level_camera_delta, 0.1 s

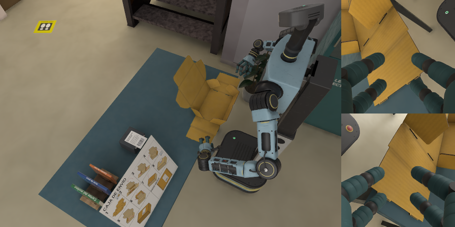R 447 1281 1147, -53 59 -60, -73 -69 -3, 30, tips 18 -23 131, 19 23 131, -19 23 131, -19 -23 131. L 169 1282 617, 19 59 78, 38 69 -61, 30, tips 19 23 131, 19 -23 131, -19 -22 131, -19 23 131. Base. Camera 2121, -3 84 54, 100 4 0

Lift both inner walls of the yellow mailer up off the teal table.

R516502500509488520501t500500500i500501500m500500500r500500500 L509503486511512518501t500500500i500500500m500500500r500500500
